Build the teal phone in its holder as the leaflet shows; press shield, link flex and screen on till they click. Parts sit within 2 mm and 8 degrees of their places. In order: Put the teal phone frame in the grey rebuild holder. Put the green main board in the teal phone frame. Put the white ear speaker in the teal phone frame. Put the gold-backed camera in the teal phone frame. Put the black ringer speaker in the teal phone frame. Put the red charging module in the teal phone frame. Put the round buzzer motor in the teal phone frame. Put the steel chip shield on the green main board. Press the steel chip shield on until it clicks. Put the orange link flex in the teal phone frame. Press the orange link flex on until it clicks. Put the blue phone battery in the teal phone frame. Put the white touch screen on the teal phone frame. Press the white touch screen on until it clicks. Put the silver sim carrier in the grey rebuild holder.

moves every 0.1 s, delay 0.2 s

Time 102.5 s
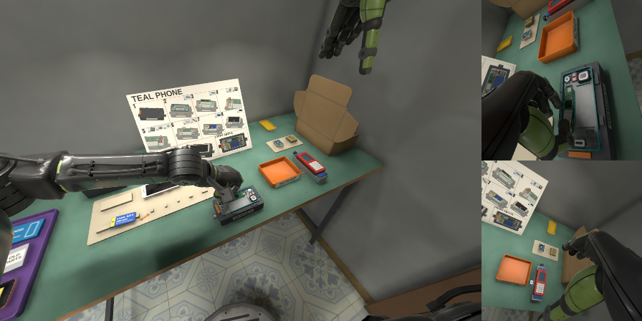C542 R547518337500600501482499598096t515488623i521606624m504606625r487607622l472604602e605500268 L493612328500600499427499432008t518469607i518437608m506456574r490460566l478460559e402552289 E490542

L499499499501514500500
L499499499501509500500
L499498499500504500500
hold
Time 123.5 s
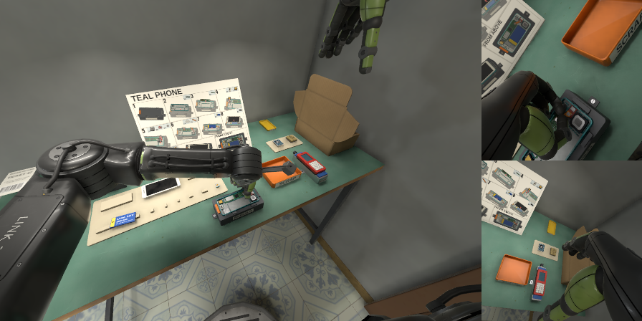C542 R547518337500600501482499598096t515488623i521606624m504606625r487607622l472604602e605500267 L506615332499599487505487401000t517463607i519448607m506456564r490458558l478459553e431555301 E490542

Lt500504500i499495500
Lt500506500i499491500m500500502r500500502l500500502
Lt500503500m500502504r500500503
Li499494501m500503505r500501504l501503503
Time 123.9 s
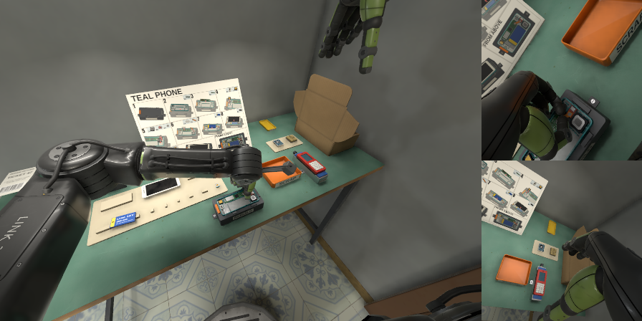C542 R547518337500600501482499598096t515488623i521606624m504606625r487607622l472604602e605500267 L506615332499599487505487401000t517466607i519445607m506456564r490458558l478459553e431555301 E490542

Li499496501m500500506r500500504l501502503
Lm500499506r500500502l501501504
Lm500500503r500500502
L499499499m500500502r500500502l500500502
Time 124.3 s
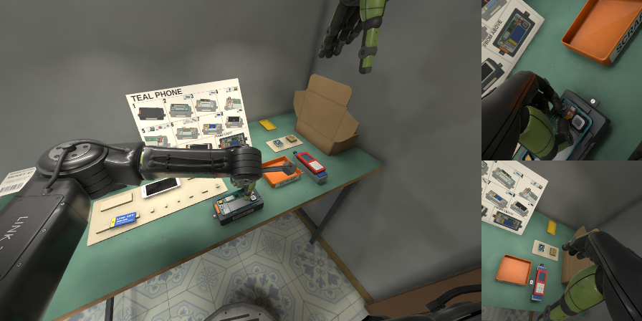C542 R547518337500600501482499598096t515488623i521606624m504606625r487607622l472604602e605500267 L506615332499599487505487401005t517468607i518439607m507457571r490459562l479461556e431555301 E490542

L499497499m500499501
L499495499r500500501l500500501
L499493499i500500501r500501501
L499493499501502500500i500501500
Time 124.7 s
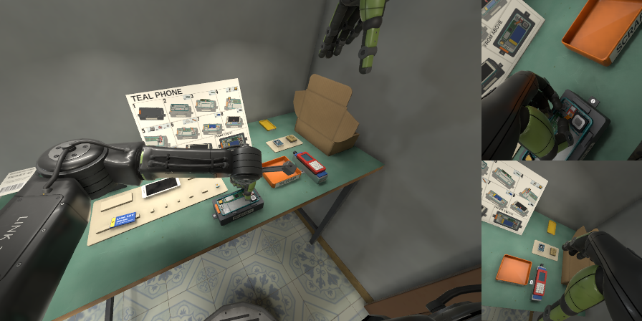C542 R547518337500600501482499598096t515488623i521606624m504606625r487607622l472604602e605500267 L506614332499599487505487401006t517468607i518437608m507457574r490458564l478461559e431554301 E490542

L500495499501507500500i500502500r500501501
L500498499501513500500
L499499499501518499500
L499499499502523499500
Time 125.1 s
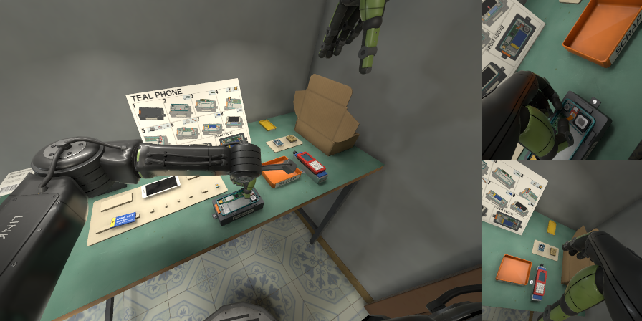C542 R547518337500600501482499598096t515488623i521606624m504606625r487607622l472604602e605500267 L506613332498599488500488401006t517468607i518438608m507456574r490459565l478461560e430553301 E490542

L500498499502527499500e482497495
L500497498502530499500
L500497498502531499500
L500498499502531498500
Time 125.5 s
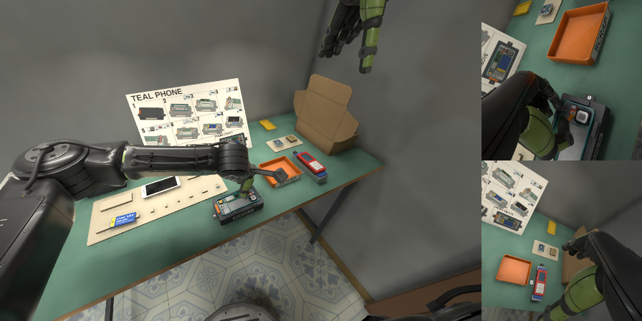C542 R547517337500600501482499598096t515488623i521606624m504606625r487607622l472604602e605500267 L506612333496600492461491408005t517468607i518439608m507456574r490460566l478461560e422553298 E490542

L499499499502530498500
L499498499502530498500
L499498499501531498500
L499499499501531498500
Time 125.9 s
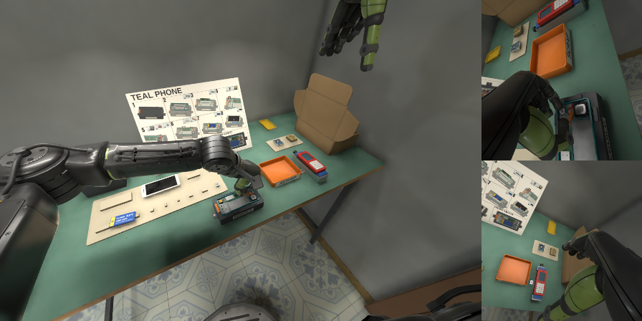C542 R547517337500600501482499598096t515488623i521606624m504606625r487607622l472604602e605499267 L506611333496600497424495436005t517468607i518439608m507456574r490460566l478461560e416555296 E490542

L499498499501531498500
L499498499500528498500
L499498499500524498500
L499499499500519499500e507505502
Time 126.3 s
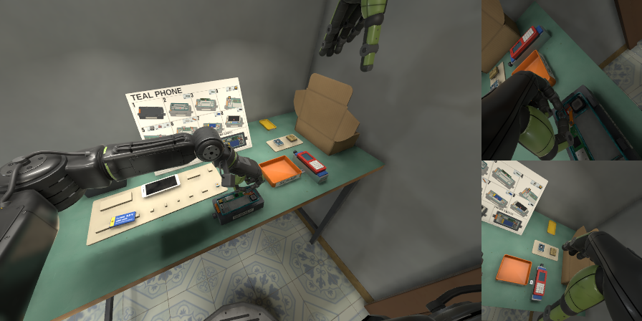C542 R547517337500600501482499598096t515488623i521606624m504606625r487607622l472604602e605500267 L506610333498600499403498476005t517468607i518439608m507456574r490460566l478461560e416561296 E490542

L499499499500513499500
L499499499501507499500
hold
hold
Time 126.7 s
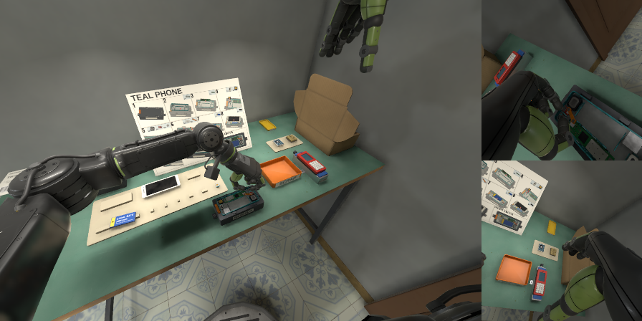C542 R547517337500600501482499598096t515488623i521606624m504606625r487607622l472604602e605500267 L507611333501600499400501501005t517468607i518439608m507456574r490460566l478461560e418563297 E490542

Lt500496500i500503500
L500501498500497500500t500498499i500503499l500500499
L501503498499493499500t500497500i500503500l501500500
L501504498500494498500t500500499i500502499
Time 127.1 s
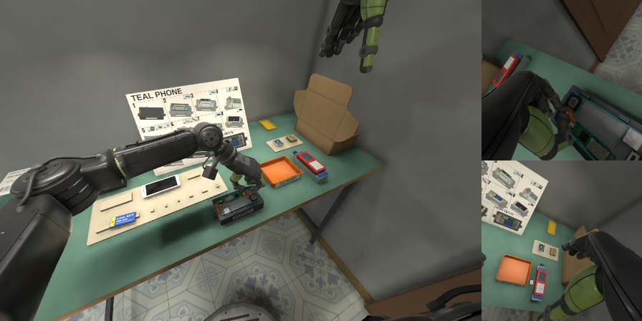C542 R547517337500600501482499598096t515488623i521606624m504606625r487607622l472604602e605500267 L507611333501600500400501500002t517465607i518441608m507456574r490460566l478461559e418563297 E490542

L500504498500497499500t501498498i501504498m500500497r500500497l501499498
L499504499t500501499i500501499m499500500r500500501l500500501
L499503500t500499499i500503499m500500499r500500499l500500499
L499503499t500501501i500500501m500500502r500500501l500500501
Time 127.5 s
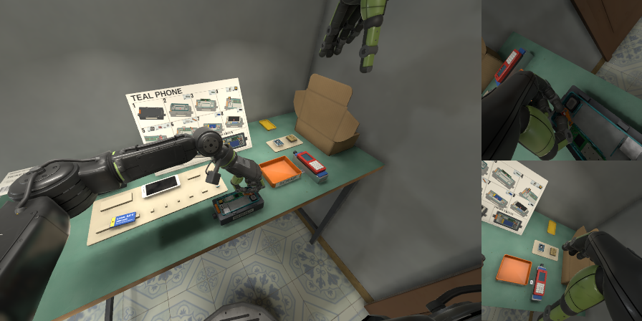C542 R547517337500600501482499598096t515488623i521606624m504606625r487607622l472604602e605500267 L507613333502600499400502494000t518464605i519444607m506456572r490460564l479460558e417564296 E490542

L499502499t500498500i500502500m500500499r500500498l500500499
L499501499t500500501i500498501m500500502r500500501l500500501
L499501499
L499501499t500500501
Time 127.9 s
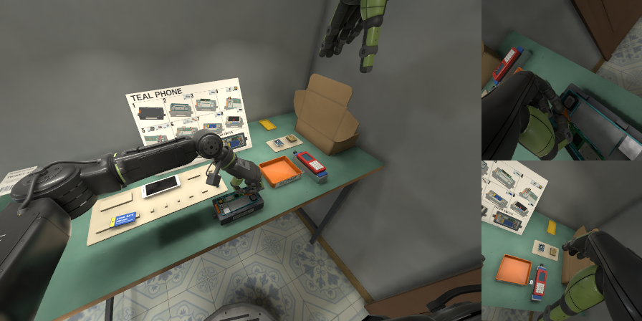C542 R547517337500600501482499598096t515488623i521606624m504606625r487607622l472604602e605500267 L507615333502600499400502494000t518464605i519444607m506456573r490460565l479461559e417565296 E490542

L499501499
L499499499
Li499499501
hold
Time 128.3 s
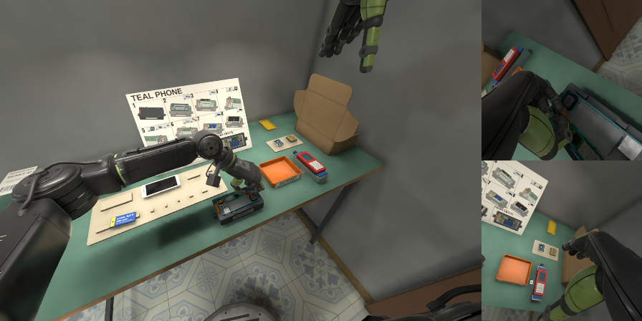C542 R547517337500600501482499598096t515488623i521606624m504606625r487607622l472604602e605500267 L507615333502600499400502494000t518464606i519443607m506456574r490460566l479461560e417566296 E490542

hold
hold
hold
hold
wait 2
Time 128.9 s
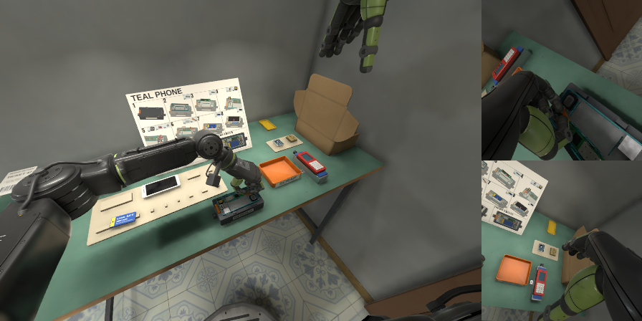C542 R547517337500600501482499598096t515488623i521606624m504606625r487607622l472604602e605500267 L507615333502600499400502494000t518464606i518443608m506456574r490460566l479461560e417566296 E490542

L500499499500500499500
L499500499500500498500i500499501
L499500499501500497500
hold
Li499499500
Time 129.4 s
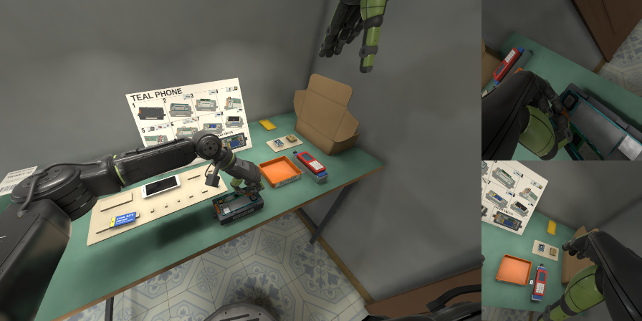C542 R547517337500600501482499598096t515488623i521606624m504606625r487607622l472604602e605500267 L507615333505600500400505494000t518464606i519442608m506456575r490460566l479461560e416567295 E490542

L499501499500501500500
L499501500500502500500
L499500500500502500500
L498500500500502500500t499501501
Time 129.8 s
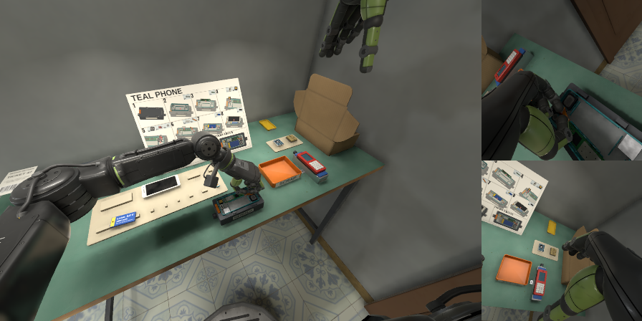C542 R547517337500600501482499598096t515488623i521606624m504606625r487607622l472604602e605500268 L507615333505600500400505496000t518463606i518442608m506456575r490460566l479461560e416567295 E490542

L498500500500502500500
L499500500500502500500
L499500500500502500500
L498500500500502500500
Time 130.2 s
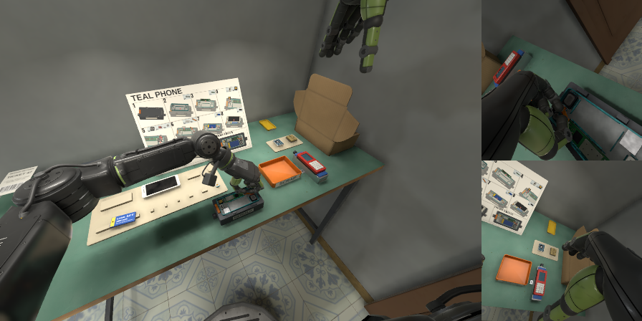C542 R547517337500600501482499598096t515488623i521606624m504606625r487607622l472604602e605500267 L507615333505600500400505499000t517463606i518442608m506456575r490460566l479461560e417567296 E490542

hold
L499500500
Lt500502501i500500501
hold
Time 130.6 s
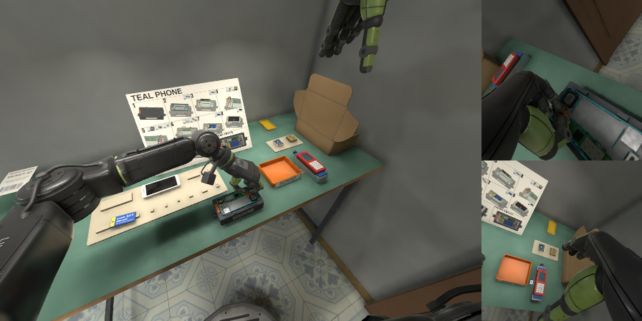C542 R547517337500600501482499598096t515488623i521606624m504606625r487607622l472604602e605500267 L507615334505600499400505500000t517463606i518442608m506456575r490460566l479461560e417568296 E490542

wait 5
L498500499
L497500499t500502502
hold
L499501499i499500500
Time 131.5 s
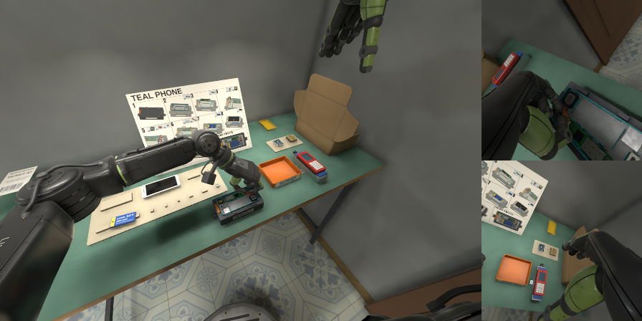C542 R547517337500600501482499598096t515488623i521606624m504606625r487607622l472604602e605500267 L506615334505600499400505500000t517464606i518442608m506456575r490460566l479461560e417568296 E490542

L499503499
L499505499t500501501
L499507499
L499509499
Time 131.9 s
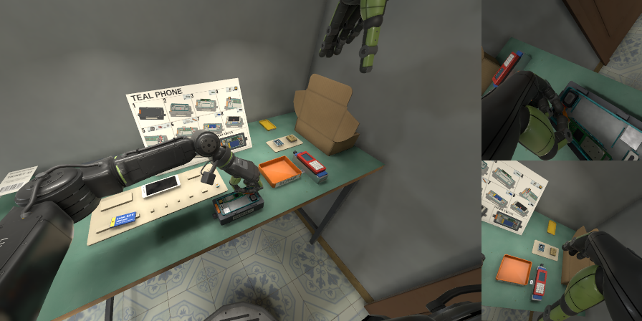C542 R547517337500600501482499598096t515488623i521606624m504606625r487607622l472604602e605500268 L506615334506600499400506500000t517464606i518442608m506456575r490460566l479461560e417568296 E490542

L498511499
L498513499t500499500i500501500m500500499
L498514499t501497499i501503499m500500497r500500497l500500497
L498516499l501500497
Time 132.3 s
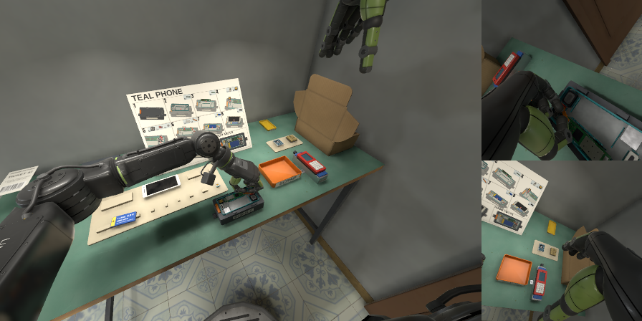C542 R547517338500600501482499598096t515488623i521606624m504606625r487607622l472604602e605500268 L507616334506600500400506500000t517464605i519442607m506456574r490460566l479461560e417569296 E490542

L498516499i500501501m500500497r500500497
Lm500500497r500500497l501499498
L498513498
L498510499m500500497r500500497l500500498
L498507499m500500497r500500497l500500498
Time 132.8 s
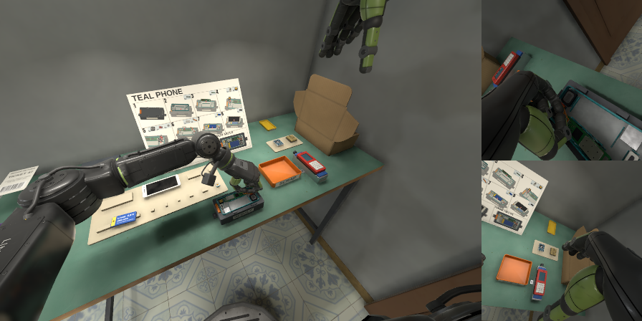C542 R547517338500600501482499598096t515488623i521606624m504606625r487607622l472604602e605500268 L507616335506600500400506500000t518461602i520447603m507456570r490460562l479460556e418569296 E490542

L498505499
L498503498m500500497r500499498l500499498
L498500498
L498498499m500499498r500499499
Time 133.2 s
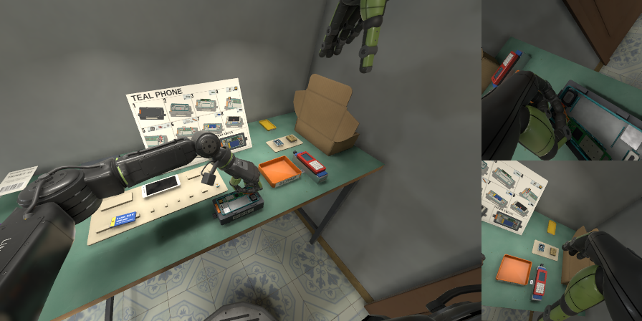C542 R547517337500600501482499598096t515488623i521606624m504606625r487607622l472604602e605500268 L506616334506600499400506500000t518460603i520446604m507456567r490460559l479460554e417569296 E490542

L499496499r500499500
L499494498t500501502i500499502m500500501l500500501
L499493498t499503502i499497502m500500506r500501504l500501504
L499493499r500501504
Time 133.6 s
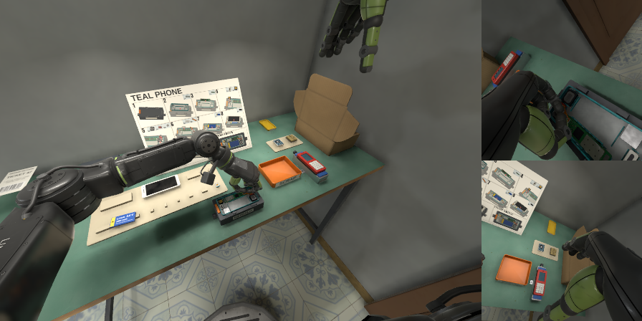C542 R547517337500600501482499598096t515488623i521606624m504606625r487607622l472604602e605500267 L506615334505600499400505500000t518461604i519445606m507455564r490459558l478459553e417568295 E490542

L499493499m500500506
L500493499m500500502r500500502l500500502
L500495499m499500502r500500502
L499497499m499500502r500500502l500500502
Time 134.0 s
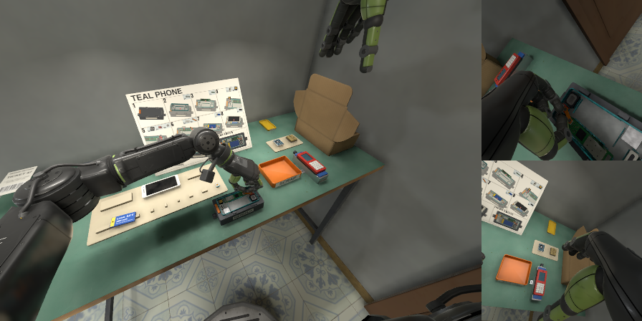C542 R547517337500600501482499598096t515488623i521606624m504606625r487607622l472604602e605500267 L506612333505600499400505500000t517463606i518442608m507456571r490459562l478460556e417567296 E490542

Lr500500502
Lr500500502l501500501
Lt500501500i500498500m500500501r500500502
L498494499500499500500t499513500i498487500l501501501
L494487498500497500500t499518501i498483500
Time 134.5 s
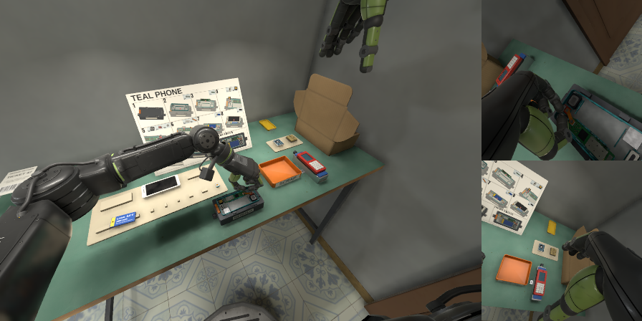C542 R547517337500600501482499598096t515488623i521606624m504606625r487607622l472604602e605500267 L506612333505600499400505500000t517464606i518442608m506456573r490460565l478460559e417567296 E490542

L484482495500491500500t499515500e482484494
L472480492500484501500
L462482490500478501500
L455486488500474500500
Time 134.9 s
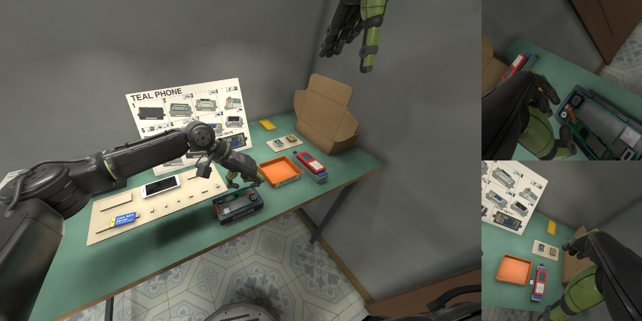C542 R547518337499600501482499598096t515488623i521606624m504606625r487607622l472604602e605500267 L501606332505600500401505490025t516481607i516426608m506456574r490460566l479461560e408561292 E490542

L451490488500472500500
L451493488500471501500
L452496488499471501500e465488464
L452498488499471501500
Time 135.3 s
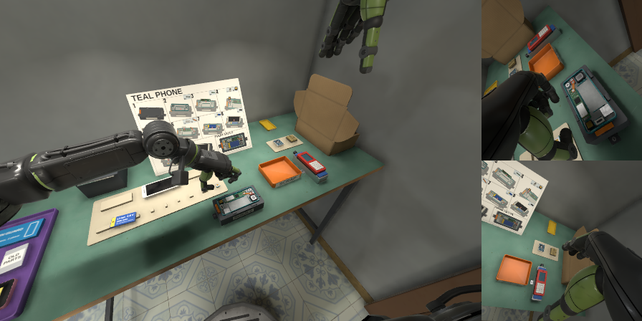C542 R547517337500600501482499598096t515488623i521606624m504606625r487607622l472604602e605500267 L481601328504600502412504452026t516482606i516425608m506456574r490460566l479461560e390555278 E490542

L452500488499471501500
L452501488499471501500
L452504488499471501500
L452506488499471500500
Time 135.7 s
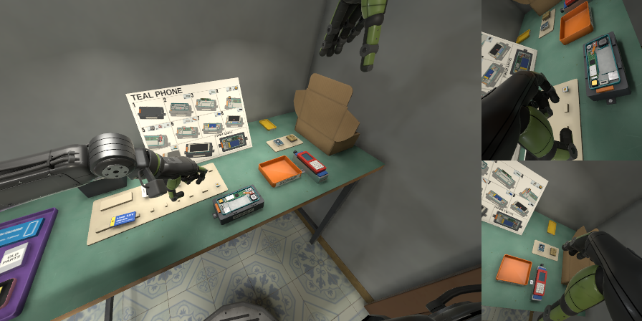C542 R547517337500600501482499598096t515488623i521606624m504606625r487607622l472604602e605500268 L460600323501600502442502419026t516482606i516425608m506456574r490460566l479461560e378553262 E490542

L452507488499471500500
L451509488499471501500e488501467
L452512488499472501500
L451515489499471500500
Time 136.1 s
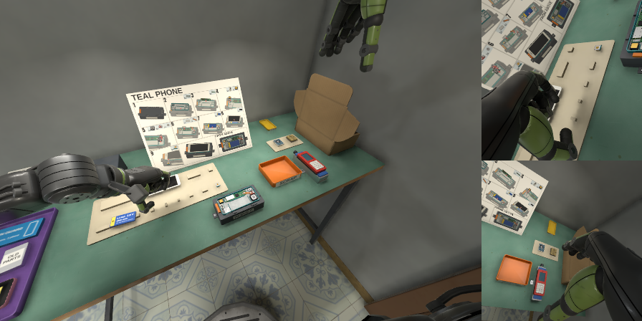C542 R547517337500600501482499598096t515488623i521606624m504606625r487607622l472604602e605500268 L439603318501600501482501402026t516482606i516425608m506456574r490460566l479461560e371554246 E490542

L457520489499474500500
L466521492500480500500
L479519495500487501500
L489516497500493501500
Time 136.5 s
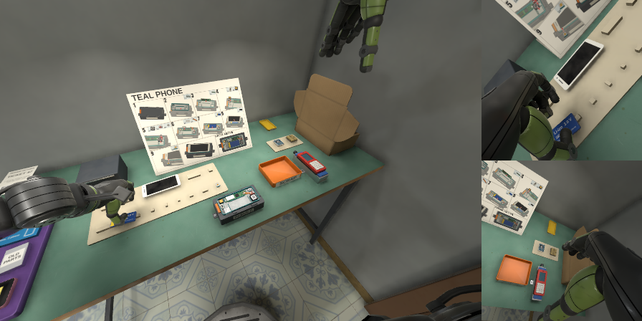C542 R547517337500600501482499598096t515488623i521606624m504606625r487607622l472604602e605500268 L419611313500600500523500403026t516482606i516425608m506456574r490460566l479461560e369557234 E490542

L497510499
hold
hold
hold
